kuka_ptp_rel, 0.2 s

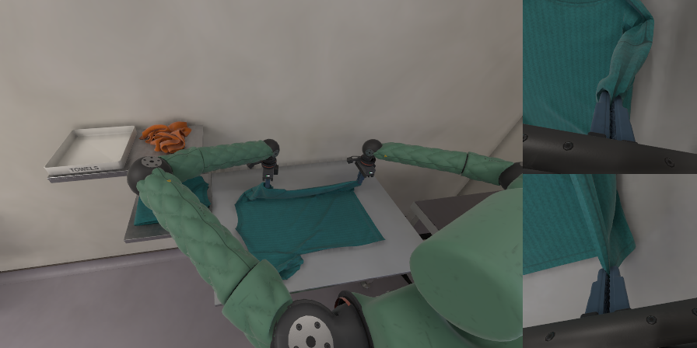R joints 90 48 -101 97 -92 78 -43, 819 -279 100, 0 0 -100, 100 4 0, 3. L joints 103 44 -114 103 96 -73 -43, 786 213 151, 0 0 -100, 99 -17 0, 4. Torso joints 698. Base. Camera -29 343 966, 73 -9 -67, -11 -99 2

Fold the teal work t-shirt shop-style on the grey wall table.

R: PTP_REL {A1 -0.52, A2 0.54, A3 -0.25, A4 1.21, A5 -0.69, A6 -0.53, A7 0.79}
R: GRIP(1.5)
L: PTP_REL {A1 -0.91, A2 0.81, A3 -0.38, A4 2.25, A5 -1.71, A6 0.92, A7 -0.68}
L: GRIP(2.0)
